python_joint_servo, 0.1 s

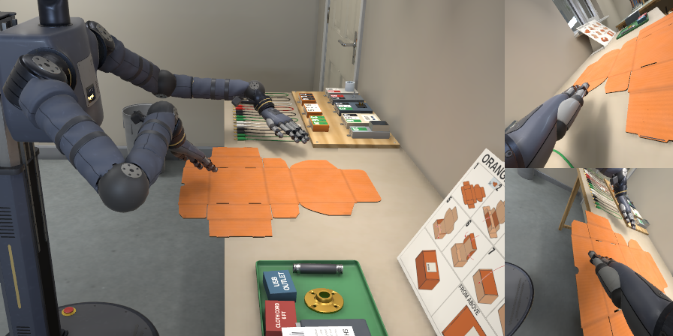R joints 56 41 -77 134 50 -74 33, 351 -44 879, -8 -10 -99, 55 82 -13, 28, tips 56 104 75, 26 141 101, 5 154 102, -17 145 97, -40 122 87. L joints 39 46 -33 65 102 -56 -60, 631 319 841, 16 -27 -95, -64 70 -31, 30, tips 56 -104 74, 27 -144 96, 5 -153 102, -18 -145 97, -39 -122 87. Torso joints 683. Base. Camera 524 -1392 1505, 1 92 -40, 100 0 3
right.servo_j([0.983, 0.712, -1.345, 2.332, 0.865, -1.292, 0.572])
right.gripper.move(0.028)
right.move_thumb(0.056, 0.104, 0.075)
right.move_index(0.026, 0.141, 0.101)
right.move_middle(0.005, 0.154, 0.102)
right.move_ring(-0.017, 0.145, 0.097)
right.move_little(-0.040, 0.122, 0.087)
left.servo_j([0.688, 0.799, -0.580, 1.141, 1.774, -0.984, -1.042])
left.gripper.move(0.030)
left.move_thumb(0.056, -0.104, 0.074)
left.move_index(0.027, -0.144, 0.096)
left.move_middle(0.005, -0.153, 0.102)
left.move_ring(-0.018, -0.145, 0.097)
left.move_little(-0.039, -0.122, 0.087)
torso.move(0.683)
base.move(0.000, 0.000, 0.000)

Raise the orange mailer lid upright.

right.servo_j([0.974, 0.640, -1.398, 2.330, 0.815, -1.262, 0.540])
right.gripper.move(0.029)
right.move_index(0.026, 0.143, 0.097)
right.move_middle(0.005, 0.154, 0.101)
right.move_ring(-0.018, 0.145, 0.097)
right.move_little(-0.040, 0.123, 0.084)
left.servo_j([0.765, 0.668, -0.521, 0.858, 1.872, -1.088, -1.373])
left.gripper.move(0.029)
left.move_middle(0.005, -0.153, 0.103)
left.move_ring(-0.017, -0.144, 0.098)
left.move_little(-0.040, -0.123, 0.084)
